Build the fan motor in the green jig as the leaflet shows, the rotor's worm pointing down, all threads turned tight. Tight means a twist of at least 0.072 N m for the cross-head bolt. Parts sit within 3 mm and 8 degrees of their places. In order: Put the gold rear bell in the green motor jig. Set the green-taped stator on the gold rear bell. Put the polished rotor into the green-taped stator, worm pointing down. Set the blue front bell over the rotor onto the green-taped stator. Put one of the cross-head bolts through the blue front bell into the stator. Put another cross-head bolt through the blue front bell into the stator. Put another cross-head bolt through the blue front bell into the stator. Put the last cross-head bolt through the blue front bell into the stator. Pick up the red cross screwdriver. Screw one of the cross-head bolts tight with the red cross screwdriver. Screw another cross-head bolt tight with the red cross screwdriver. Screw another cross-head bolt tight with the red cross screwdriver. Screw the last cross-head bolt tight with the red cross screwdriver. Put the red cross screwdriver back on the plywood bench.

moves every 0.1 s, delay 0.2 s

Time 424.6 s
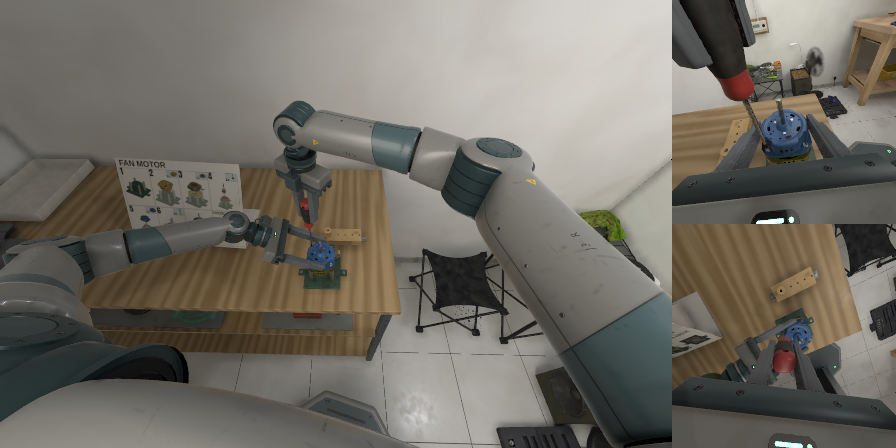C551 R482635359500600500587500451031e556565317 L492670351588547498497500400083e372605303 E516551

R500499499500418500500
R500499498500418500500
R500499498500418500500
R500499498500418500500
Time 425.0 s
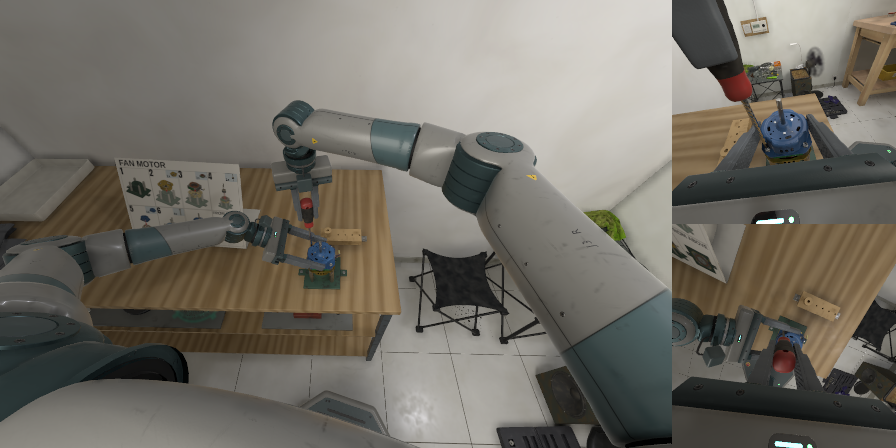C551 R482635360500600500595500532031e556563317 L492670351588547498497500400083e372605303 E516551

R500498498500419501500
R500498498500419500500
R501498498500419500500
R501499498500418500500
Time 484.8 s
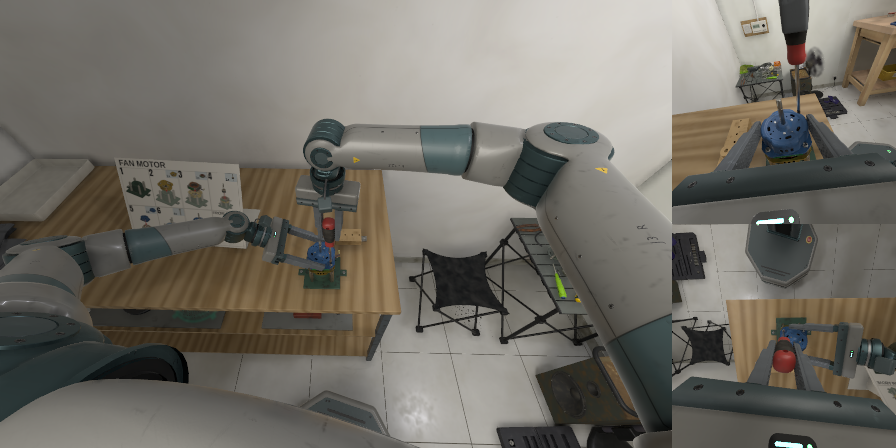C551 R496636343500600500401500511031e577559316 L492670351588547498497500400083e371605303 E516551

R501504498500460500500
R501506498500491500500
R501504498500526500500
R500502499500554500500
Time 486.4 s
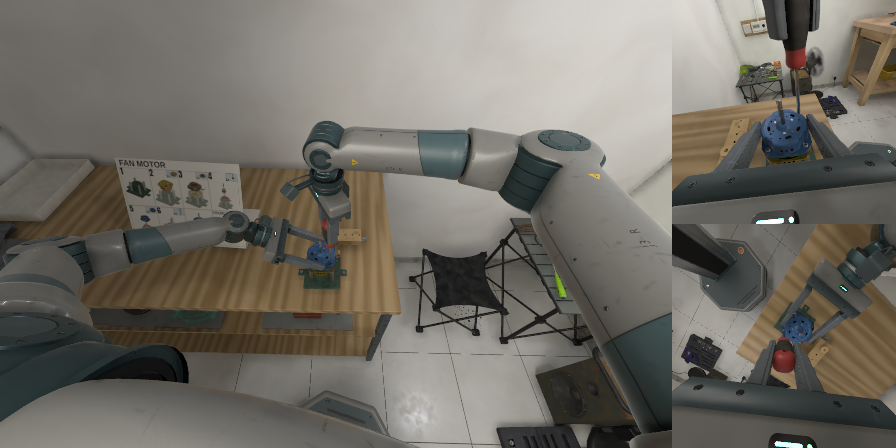C551 R496637344500600500464500593031e577562316 L492670352588547498497500400083e372605303 E516551

R501502498500528500500
R501501498500528500500
R501501498500528500500
R501501498500529500500
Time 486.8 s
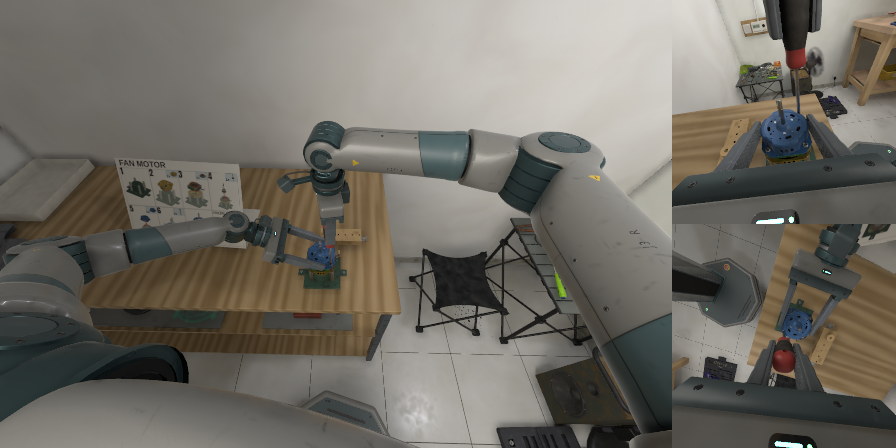C551 R496637344500600500492500600031e577563316 L492670351588547498497500400083e372605303 E516551

R502502499500541500500
R502502499500556500500
R502502499500569500500
R502502499500577500500
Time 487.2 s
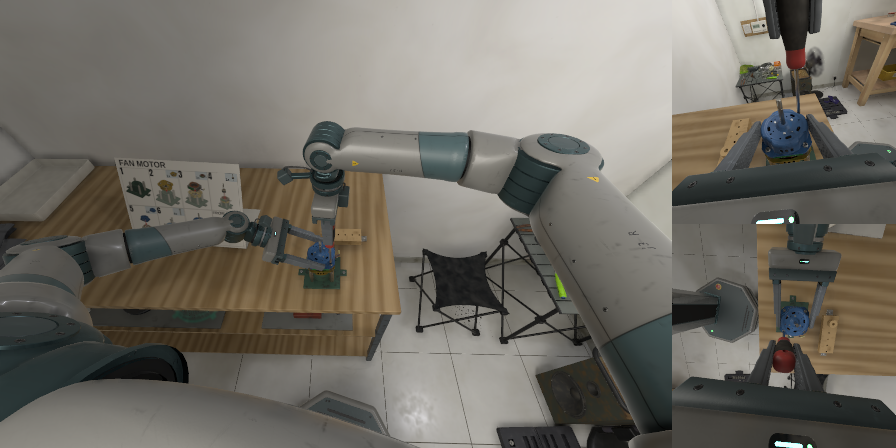C551 R496637344500600501525499597031e577564316 L492670351588547498497500400083e372605303 E516551

R502502498500580500500
R502502498500582500500
R502502498500582500500
R502502498500582501500
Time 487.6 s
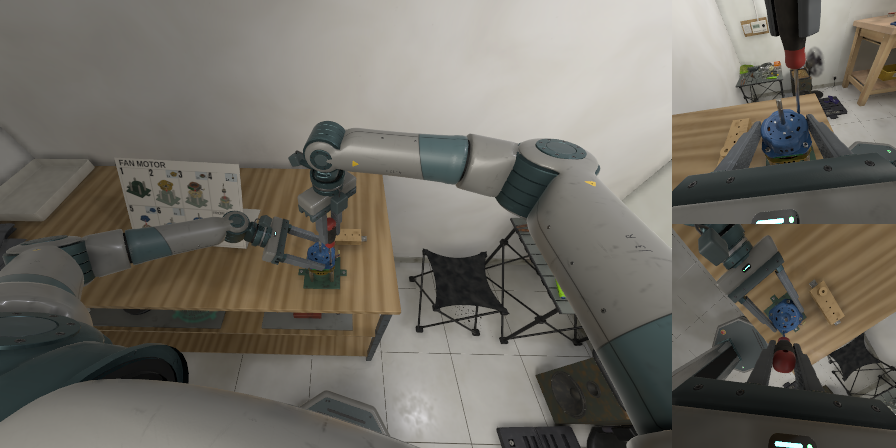C551 R496637344500600500585499552031e577566316 L492670351588547498497500400083e372605303 E516551

R502502498499582501500
R502502498500582501500
R501502497500582500500
R501502497500582500500e497518497
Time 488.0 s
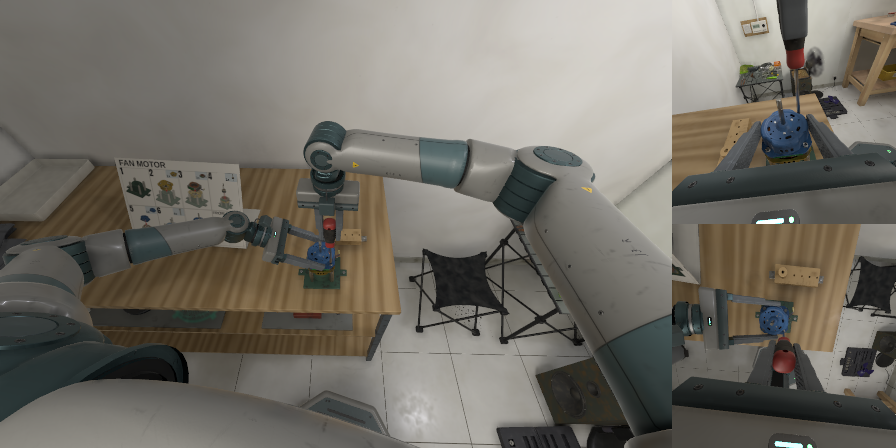C551 R497637344500600500598500481031e577568315 L492670351588547498497500400083e371605303 E516551

R501502497500575500500
R501502498500554501500
hold
R501502498499514501500
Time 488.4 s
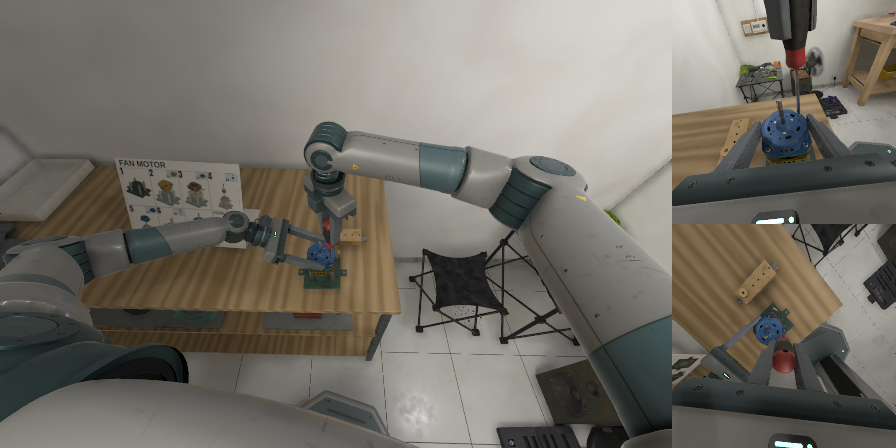C551 R497637344500600500552500415031e577572315 L492670351588547498497500400083e372605303 E516551

hold
hold
R500501498500501500500
hold
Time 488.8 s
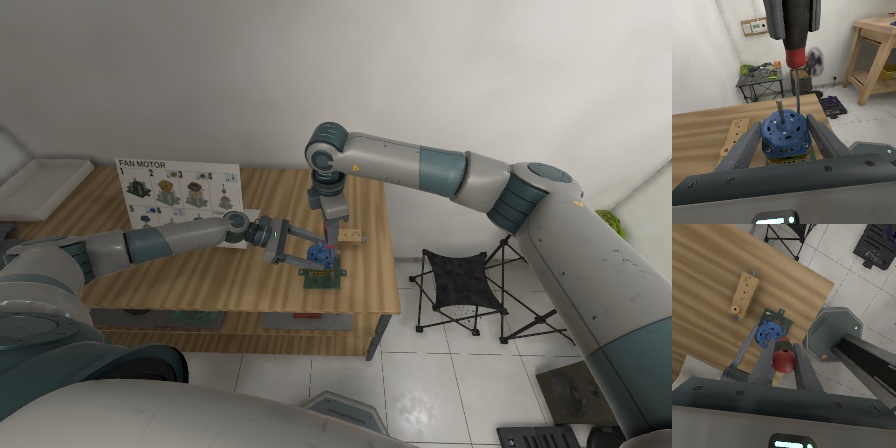C551 R497637344500600500528500404031e577574314 L492670352588547498497500400083e372605303 E516551

hold
R500498498500502500500
R501495498500500500500
R501494499500480500500
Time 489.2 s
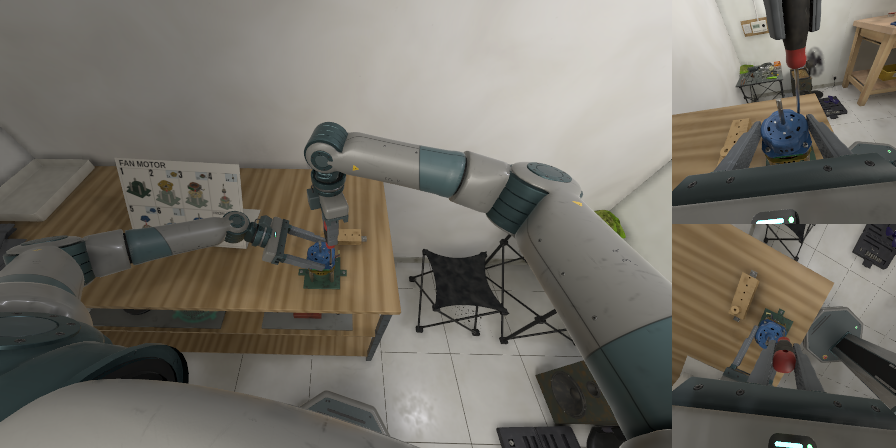C551 R497637344500600500528500404031e577574314 L492670351588547498497500400083e372605303 E516551

R501494499500456500500
R501496499500435500500
R501498499500425500500
R500498499500421500500
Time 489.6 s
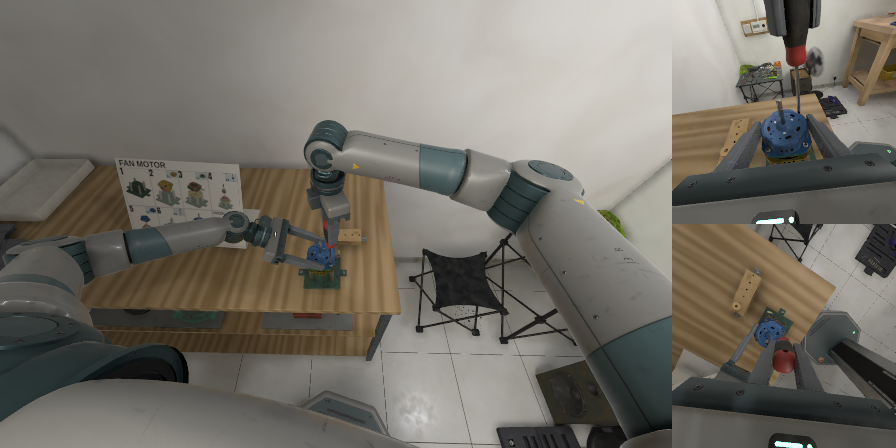C551 R497636343500600500541500409031e577573314 L492670351588547498497500400083e372605303 E516551

R500499499500420500500
R500498500500419501500
R500499499500419500500
R500499499500418500500
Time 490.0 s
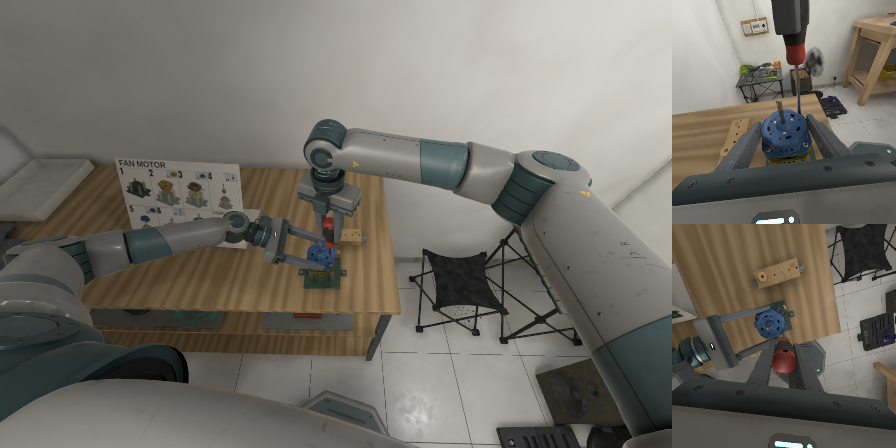C551 R497636344500600500597500475031e577568315 L492670351588547498497500400083e372605303 E516551

R500499498500418500500
R500498499500418500500
R500498498500419500500
R500499498500419500500
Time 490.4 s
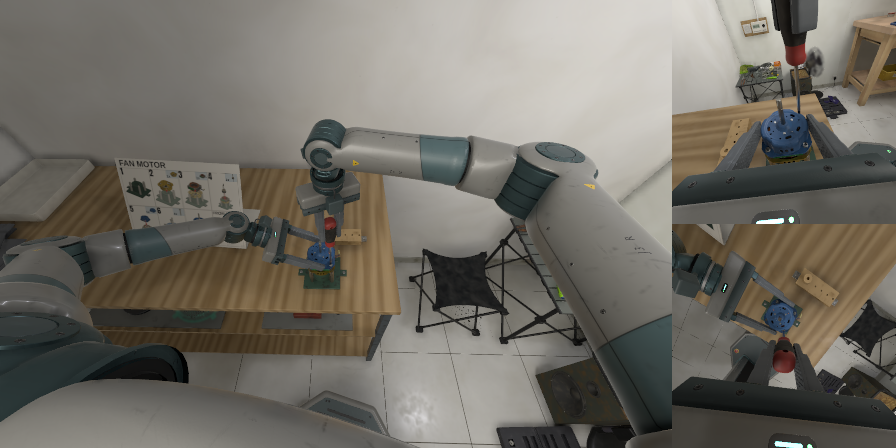C551 R497636344500600500582500557031e577565316 L492670351588547498497500400083e372605303 E516551

R501499498500418500500
R501499498500418500500
R501498498500418500500
R500499498500423500500
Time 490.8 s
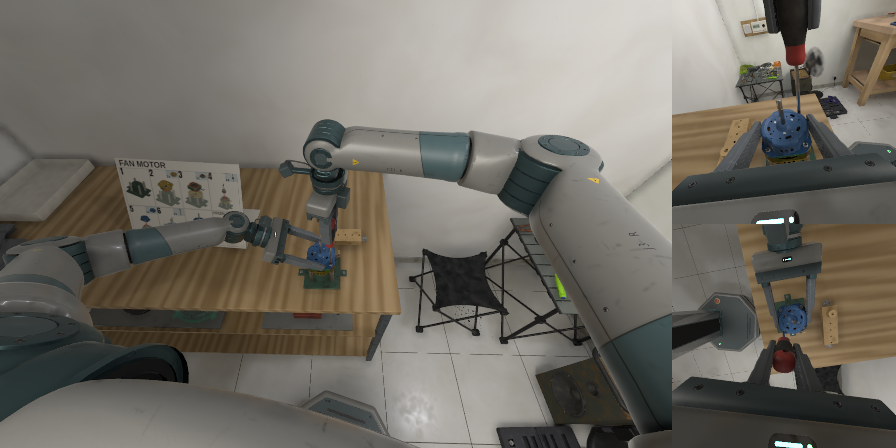C551 R496636344500600500523500597031e577563316 L492670351588547498497500400083e372605303 E516551

R501499498500437500500
R501499498500452500500
R501499498500464500500
R501498498500470500500
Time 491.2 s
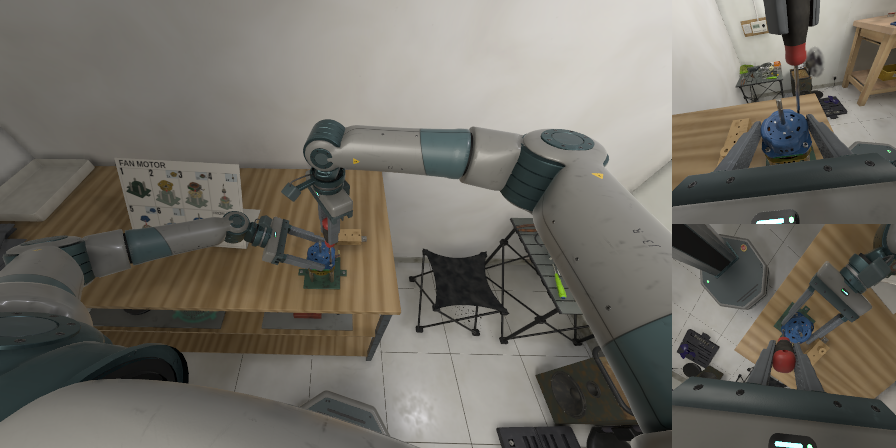C551 R496636343500600500440500580031e577561316 L492670351588547498497500400083e372605303 E516551

R501498498500472500500
R500498498500473500500
R501499498500473500500
R501499498500473500500
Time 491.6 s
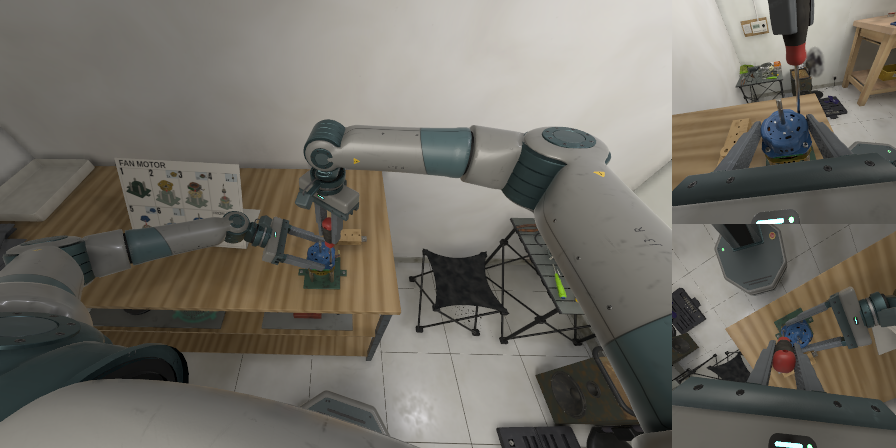C551 R496636343500600500417500556031e577560316 L492670351588547498497500400083e372605303 E516551

R501499499500473500500
R501499499500473500500
R501499499500473500500
R501499498500473500500
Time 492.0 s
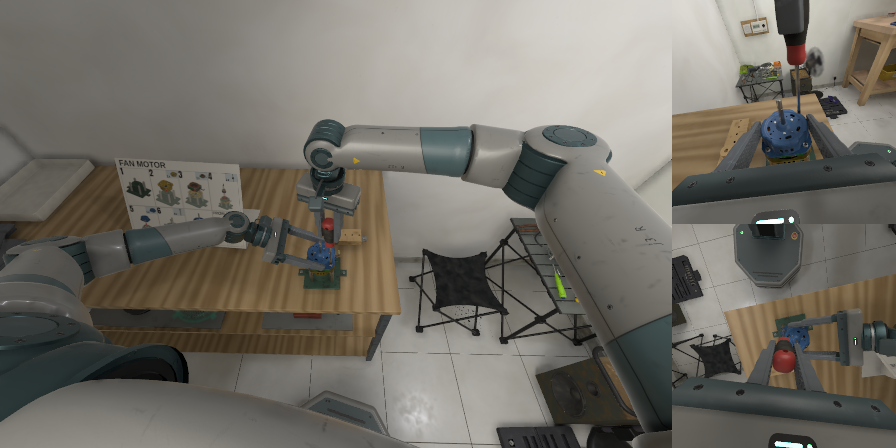C551 R496636343500600500406500534031e577560316 L492670351588547498497500400083e372605303 E516551

R501499498500464500500
R501499498500448500500
R501501498500446500500
R501504498500460500500
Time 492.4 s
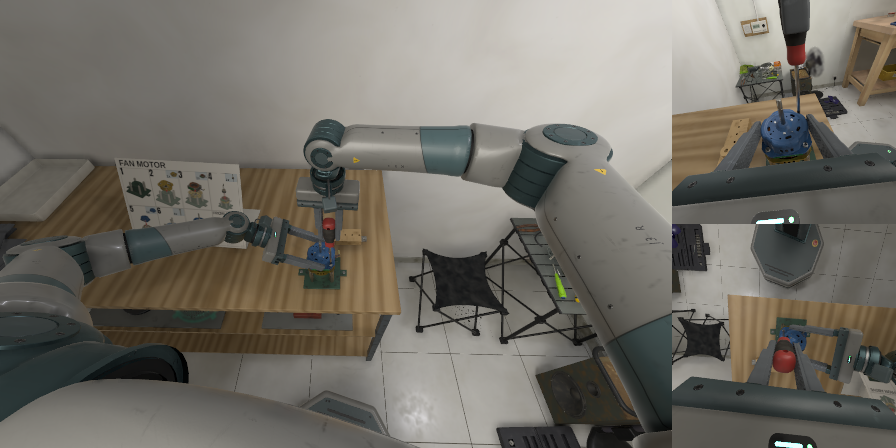C551 R496636343500600500400500499031e577559316 L492670351588547498497500400083e372605303 E516551

R501506498501491500500
R501505499501526500500
R500502499500554500500
R500502499500571500500
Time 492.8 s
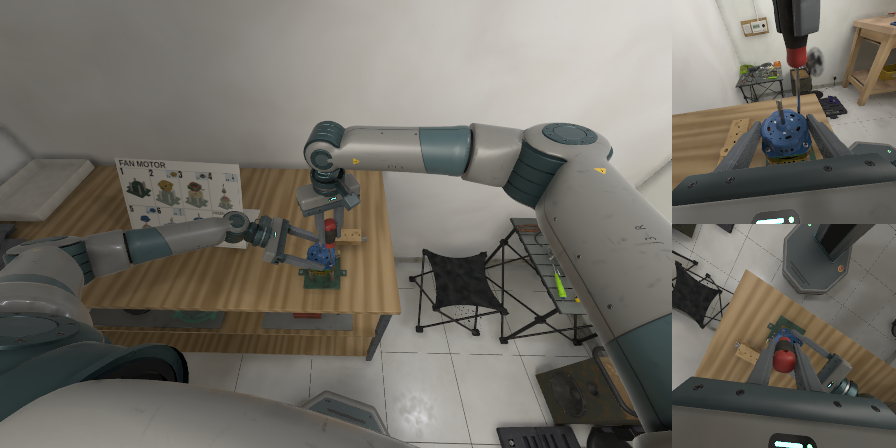C551 R497637343500600500408500462031e577559316 L492670351588547498497500400083e372605303 E516551

R501502499500578500500
R501502499500581500500
R501502499500577500500
R501502499500564500500
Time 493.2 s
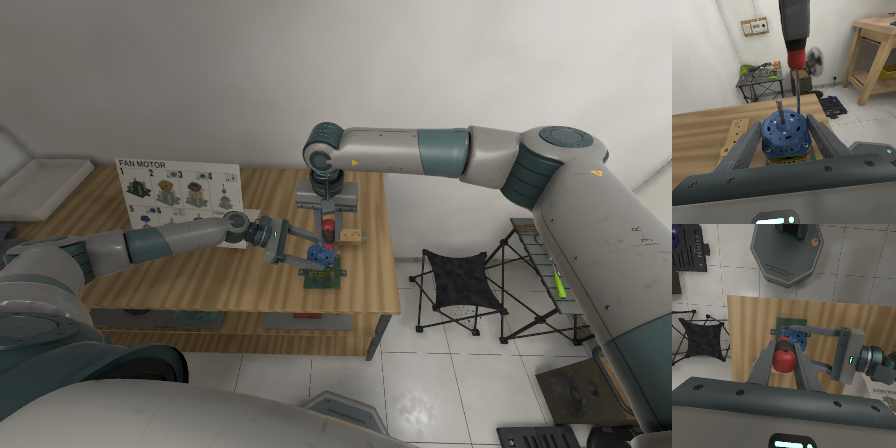C551 R496637343500600500402500521031e576561316 L492670351588547498497500400083e372605303 E516551

R501502499500549500500
R501502499500537500500
R502502498500531500500
R502502498500529500500
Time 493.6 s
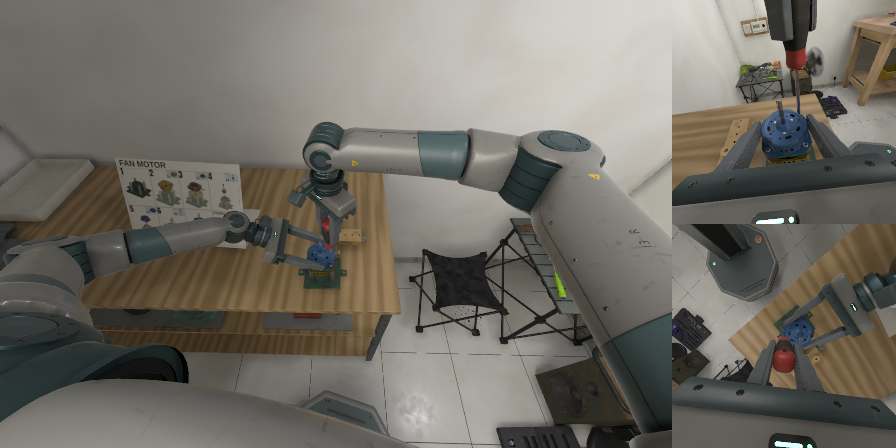C551 R496637344500600500443500582031e576562316 L492670351588547498497500400083e372605303 E516551

R502502498500528500500
R502502498500528500500
R501502499500528500500
R501502499500528500500
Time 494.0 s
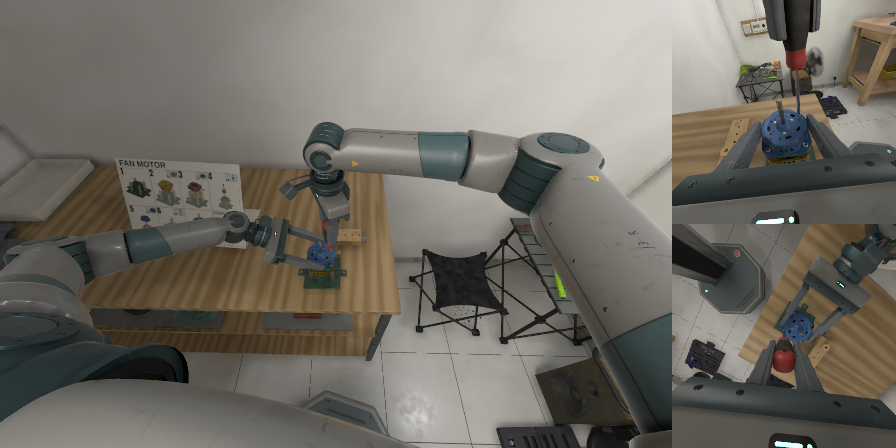C551 R496637344500600500469500595031e577563316 L492670351588547498497500400083e372605303 E516551

R501502499500528500500
R501502499500528500500
R502502498500528500500
R502502499500537500500
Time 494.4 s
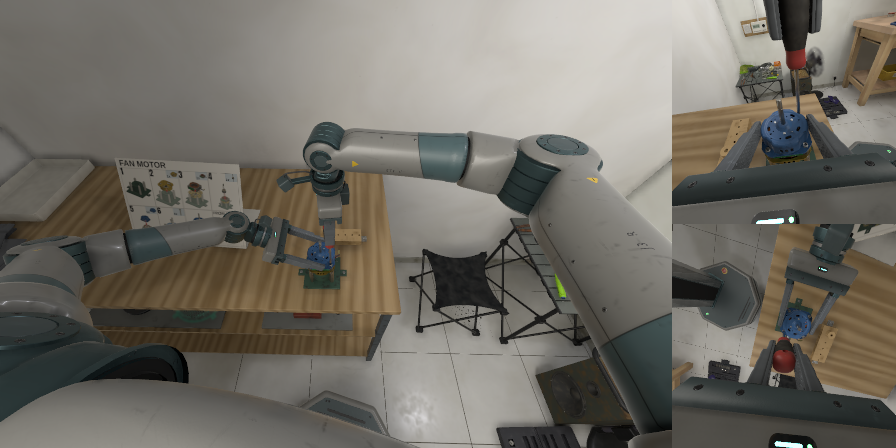C551 R496637344500600500494500600031e577564316 L492670351588547498497500400083e372605303 E516551

R502502499500552500500
R502502499500567500500e498512499
R502502498500576500500
R502502498500580500500
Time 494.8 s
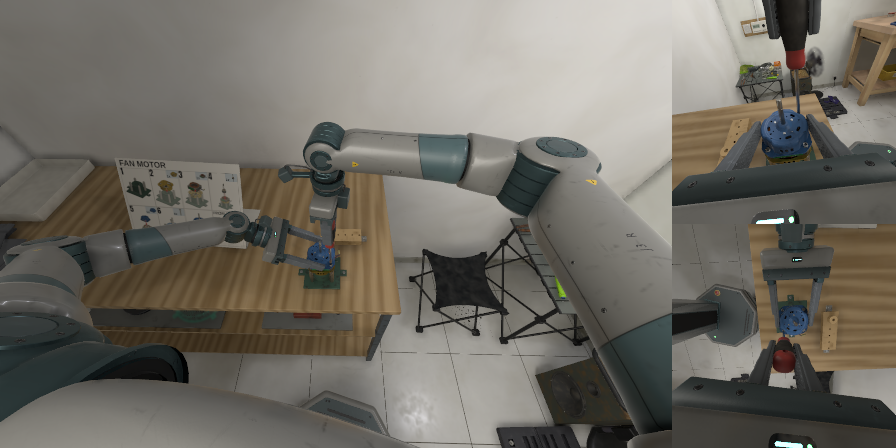C551 R496637344500600500537500593031e577565316 L492670351588547498497500400083e372605303 E516551

R502502498500582500500
R502502498500582500500
R502502498500582500500
R502502498500582500500
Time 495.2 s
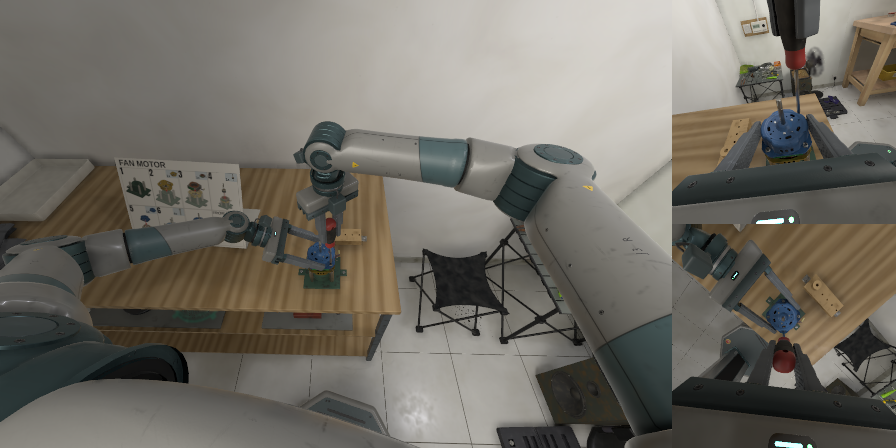C551 R497637344500600501588499547031e577567316 L492670351588547498497500400083e372605303 E516551

R502502497500582501500
R502502497500583501500
R501502497500583501500
R501502498500579500500
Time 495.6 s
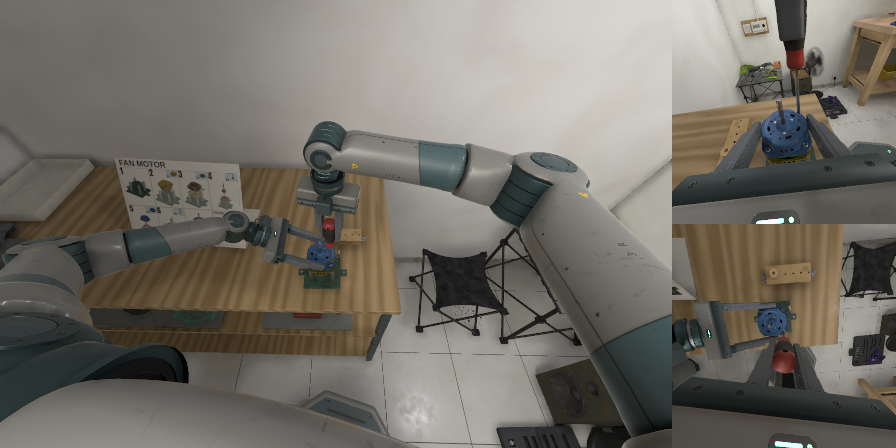C551 R497637344500600500590500456031e577572315 L492670351588547498497500400083e371605303 E516551

R500502498499559500500
hold
hold
hold
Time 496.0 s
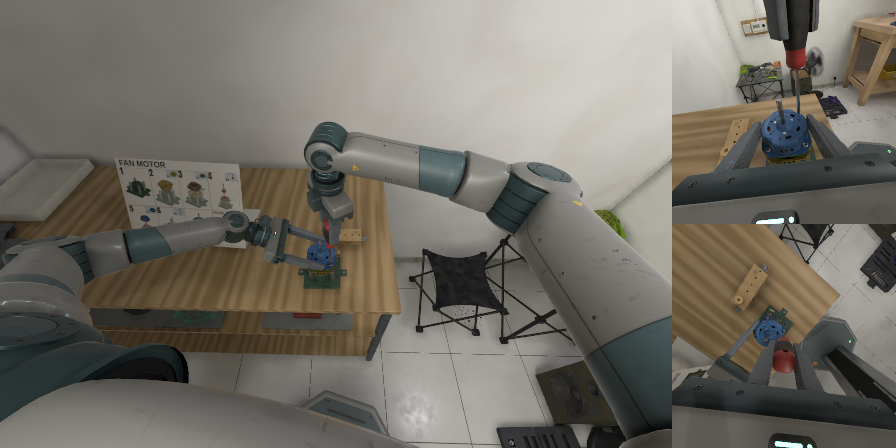C551 R497637344500600500535500406031e576575314 L492670351588547498497500400083e371605303 E516551

R501501498500503501500
hold
hold
hold
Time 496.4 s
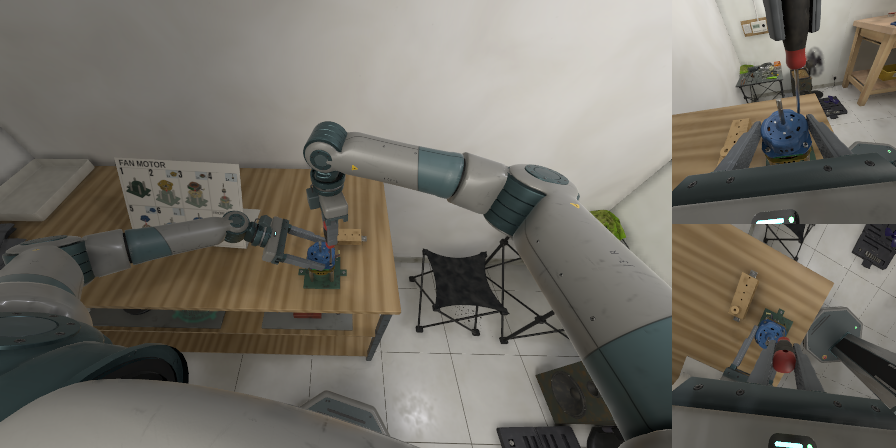C551 R497637344501600500528500404031e576575314 L492670351588547498497500400083e371605303 E516551

R501498498500502500500
R500495498500500500500
R500494498500480500500e501483503
R501494499500456500500e501478504
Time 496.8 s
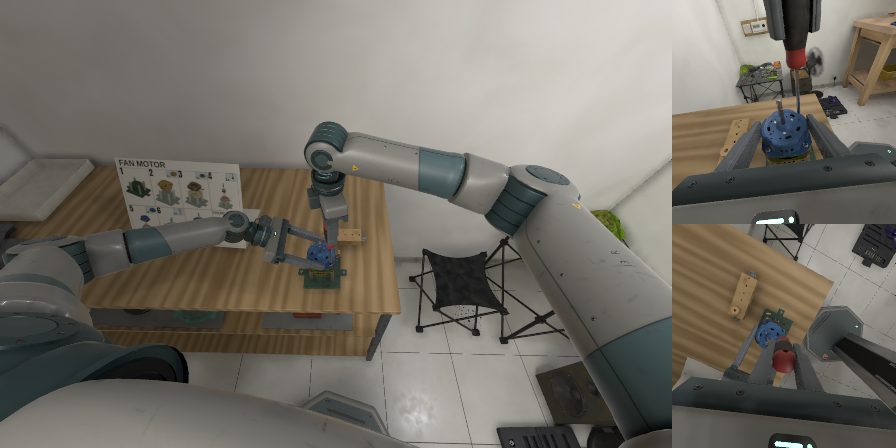C551 R497637343500600500526500404031e577575314 L492670351588547498497500400083e371605303 E516551

R501496499500435500500e501477504
R501497500500425500500
R501498499500421500500
R501498500500419500500
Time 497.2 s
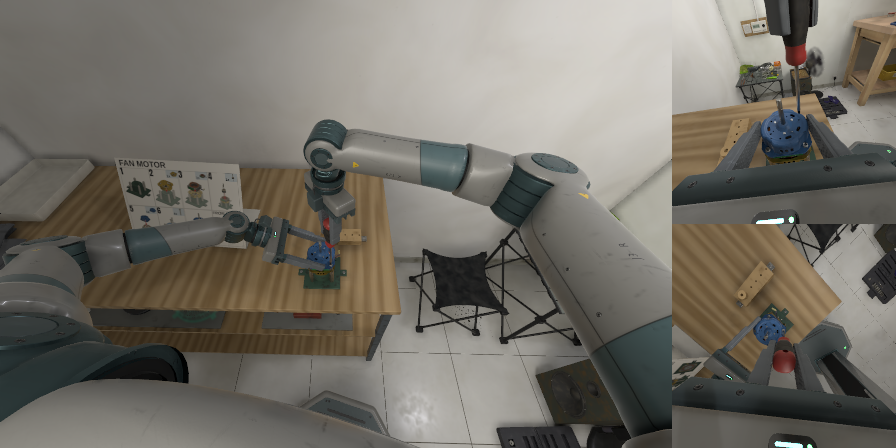C551 R497636343500600500571500430031e577569315 L492670351588547498497500400083e371605303 E516551

R500499499500419500500
R500499499500419501500
R500499499500419500500
R500499499500418500500
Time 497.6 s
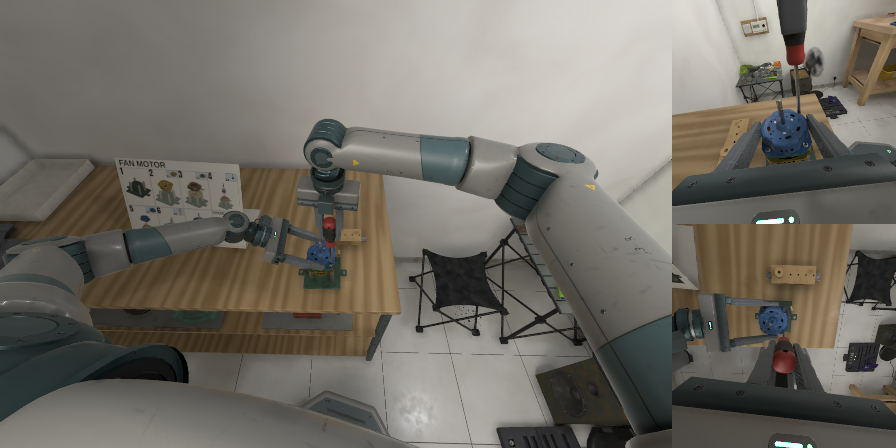C551 R497636344500600500600500506031e577566316 L492670351588547498497500400083e371605303 E516551

R500499498500418500500
R500499498500418500500
R500498498500418500500
R500498498500419500500
